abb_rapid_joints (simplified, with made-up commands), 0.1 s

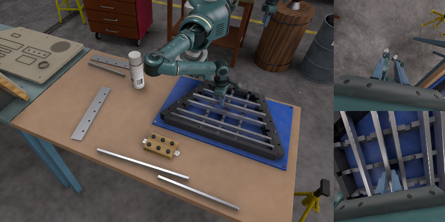R joints 89 106 -95 138 -100 76 29, 291 -388 74, 20 1 -98, 7 -100 1, 12. L joints 123 65 -102 129 112 -96 86, 325 246 209, 0 0 -100, 38 -92 -1, 28. Torso joints 467. Base. Camera 420 -1234 936, -31 58 -75, 89 46 0
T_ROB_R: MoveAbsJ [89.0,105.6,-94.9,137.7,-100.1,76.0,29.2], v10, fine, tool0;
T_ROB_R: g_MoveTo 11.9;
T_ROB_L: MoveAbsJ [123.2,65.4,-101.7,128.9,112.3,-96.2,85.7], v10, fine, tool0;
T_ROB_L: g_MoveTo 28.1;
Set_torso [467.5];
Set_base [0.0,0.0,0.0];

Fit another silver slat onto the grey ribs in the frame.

T_ROB_R: MoveAbsJ [88.3,105.5,-95.6,137.6,-101.0,74.8,29.9], v30, fine, tool0;
T_ROB_R: g_MoveTo 0.0;
Set_base [-0.1,0.0,0.0];
